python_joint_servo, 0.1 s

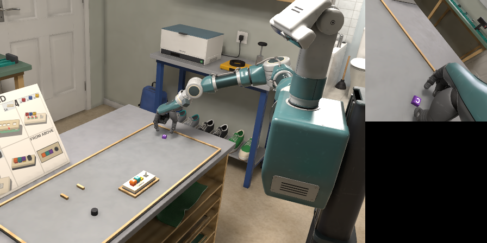R joints 89 80 -110 89 90 -32 1, 543 -438 48, 1 1 -100, 99 15 1, 26, tips 15 18 125, 15 75 125, 6 43 74, -10 40 66, -21 39 59. Torso joints 663. Base. Camera 90 878 762, 25 -87 -43, -95 -31 8
arm.servo_j([1.561, 1.391, -1.920, 1.556, 1.566, -0.552, 0.016])
arm.gripper.move(0.026)
arm.move_thumb(0.015, 0.018, 0.125)
arm.move_index(0.015, 0.075, 0.125)
arm.move_middle(0.006, 0.043, 0.074)
arm.move_ring(-0.010, 0.040, 0.066)
arm.move_little(-0.021, 0.039, 0.059)
torso.move(0.663)
base.move(0.000, 0.000, 0.000)

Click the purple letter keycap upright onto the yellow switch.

arm.servo_j([1.531, 1.375, -1.927, 1.538, 1.566, -0.518, 0.015])
arm.gripper.move(0.020)
arm.move_thumb(0.015, 0.022, 0.124)
arm.move_index(0.015, 0.070, 0.125)
arm.move_middle(0.006, 0.044, 0.073)
arm.move_ring(-0.010, 0.040, 0.065)
